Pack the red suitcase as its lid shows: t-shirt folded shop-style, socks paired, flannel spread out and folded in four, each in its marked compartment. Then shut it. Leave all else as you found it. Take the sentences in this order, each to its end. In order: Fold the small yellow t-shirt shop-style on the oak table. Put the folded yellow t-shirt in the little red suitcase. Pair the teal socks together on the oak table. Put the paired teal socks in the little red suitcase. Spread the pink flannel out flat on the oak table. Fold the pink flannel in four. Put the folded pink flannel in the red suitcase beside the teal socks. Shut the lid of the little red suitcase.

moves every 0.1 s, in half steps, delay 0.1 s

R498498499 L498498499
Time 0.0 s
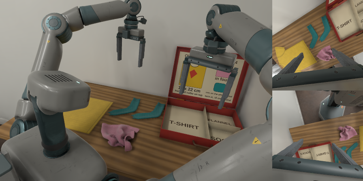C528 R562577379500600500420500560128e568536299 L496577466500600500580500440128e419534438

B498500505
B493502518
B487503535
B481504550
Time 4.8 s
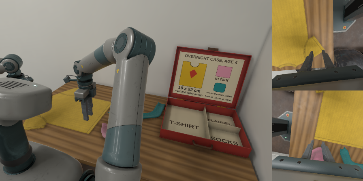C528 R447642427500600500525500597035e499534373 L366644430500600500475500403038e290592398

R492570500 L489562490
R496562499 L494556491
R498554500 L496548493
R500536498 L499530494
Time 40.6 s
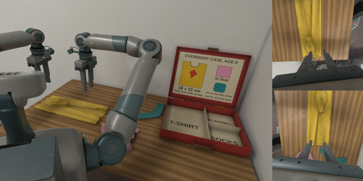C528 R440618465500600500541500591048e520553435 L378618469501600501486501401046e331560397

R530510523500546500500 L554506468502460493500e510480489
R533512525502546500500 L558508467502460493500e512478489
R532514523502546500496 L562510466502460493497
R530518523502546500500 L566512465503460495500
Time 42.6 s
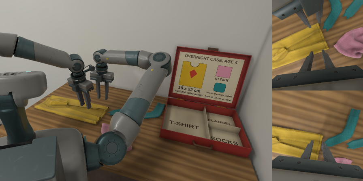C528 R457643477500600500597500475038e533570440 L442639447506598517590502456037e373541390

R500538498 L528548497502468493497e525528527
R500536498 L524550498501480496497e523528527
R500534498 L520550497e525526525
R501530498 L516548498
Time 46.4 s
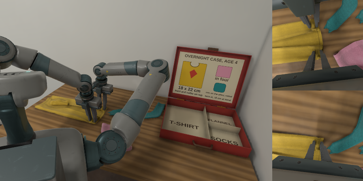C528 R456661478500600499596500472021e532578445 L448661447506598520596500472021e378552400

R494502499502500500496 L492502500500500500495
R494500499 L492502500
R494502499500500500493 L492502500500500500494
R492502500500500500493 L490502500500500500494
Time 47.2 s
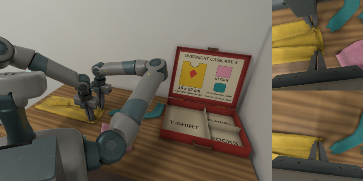C528 R454661479500600500596500472008e530577446 L446661448506598520596500472004e376552400

R498502499
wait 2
R492478500 L492478500
R486454501 L486456501500500498500
R481434505 L480436503e464482486
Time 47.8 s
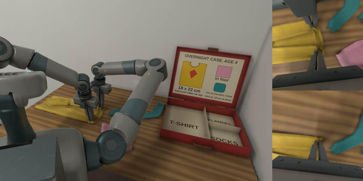C528 R453659479500600500596500472008e530576446 L445658448506598519596500472004e374551400

R476428504500500498500 L476430504501500496500e461480483
R472430505 L472430505e459482483
R468432506 L468432506499500496500e455486486
R463434507500500498500 L463434507
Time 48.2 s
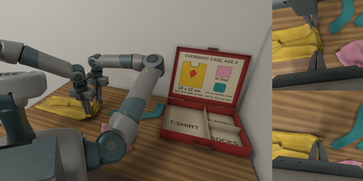C528 R449648480501600500596499472008e526572445 L441648449508598520596498472004e369548397

R463438509 L463438507499500496500
R472458505 L472458505500500498500
R486478501 L486478501
hold
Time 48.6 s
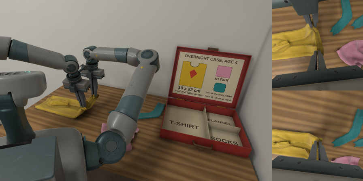C528 R444639482502600499596498472008e520567446 L435638451510598519596496472004e361546394

hold
hold
hold
L497498497
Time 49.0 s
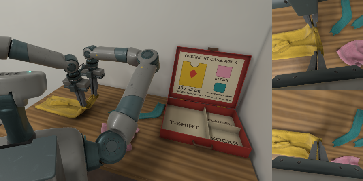C528 R444638482502600499596498472008e519567446 L435638451509598519596496472004e361546394

hold
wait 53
R482478502500500498500 L482480502500500498500
R465460507e453478503 L465460507
R449446510 L449448510499500496500
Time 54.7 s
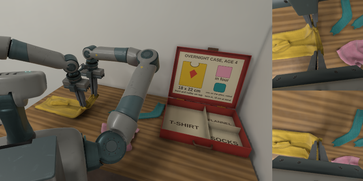C528 R443637482502600499596498472008e516565446 L434637451510598519596496472004e358545394

R443446512 L443448510
R444450514501500498500 L443452512499500496500e452498487
R444454516 L444456514
R440460515 L439460513499500496500
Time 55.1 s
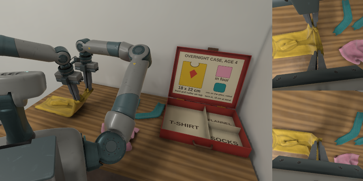C528 R433628485503600499596497472008e505561446 L424628454512598518596493472004e349545391

R438464515500502498500 L435464514
R434470516 L432468515
R432474517500500498500 L432472517500500498500
R432478517 L432478515499500496500e452514491
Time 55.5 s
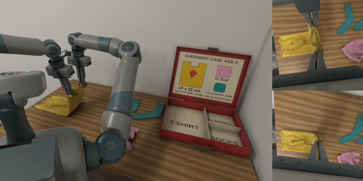C528 R424623487504600498596496472008e495559447 L415623456514597518596492472004e342545389

R432482517501500498500 L432484515
R432488517 L432490515
R432494517 L432494515500498498500
R434500516 L432500515499498496500
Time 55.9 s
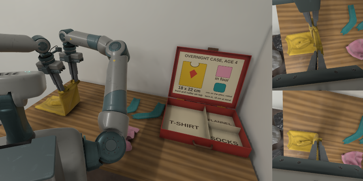C528 R410620491505600498596494472008e477560448 L401620460516597517595490472004e331548386

R434504516500500498500 L432506515e456526496
R434510516 L433510514500500498500e458526498
R436514516 L435514514500500498500e461526499
R438520515 L438520515499500496500e459530502
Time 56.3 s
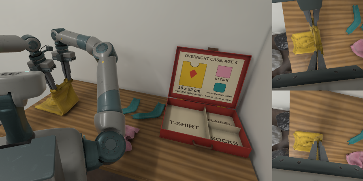C528 R398621495506600497596493472008e462564449 L389621463517597516595488472004e323552385

R442524514501500498500 L440524515e461532501
R444530514 L442530514500500498500e464534503
R446534513 L443534512500500498500e464536503
R448538513 L447538511499500496500e466536504
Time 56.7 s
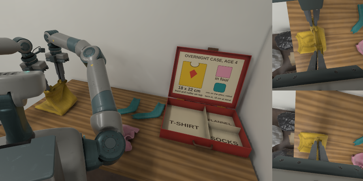C528 R388626497508600497596492472008e449571448 L379626466519597516595485473004e316558385

R451542512 L451542510
R455546511500500498500 L455546511500500498500
R459550510 L459548508500500498500
R463552509 L463552507499500496500
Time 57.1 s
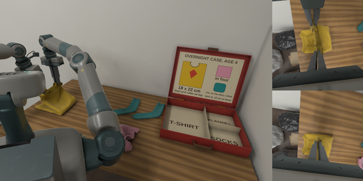C528 R379633500508600497596491472008e436580446 L370634468521596515595483472004e310564385

R469550508502500500500 L467552506
R480536503 L479538505500500498500
R494518499
hold
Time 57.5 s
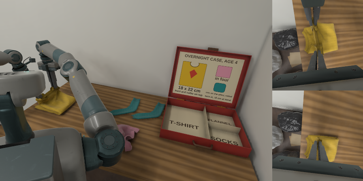C528 R374641502509600497596491472008e429586445 L364642469523596515594481473004e306569385

hold
hold
hold
hold
R505500497
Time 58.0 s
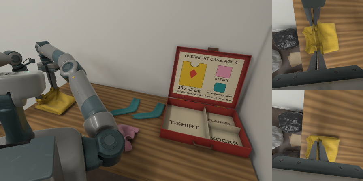C528 R373642502509600497596491472008e429587445 L364642469523596515594481473004e306569385

R507500496 L506496499
Le508498506
L504498499
hold
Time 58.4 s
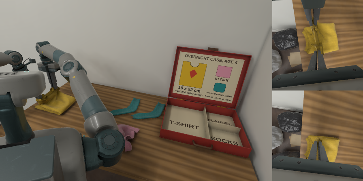C528 R374642502509600497596491472008e430586445 L364642469523596515594482473004e307568385

hold
hold
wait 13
R515506494 L511506495
R523516492 L521514495
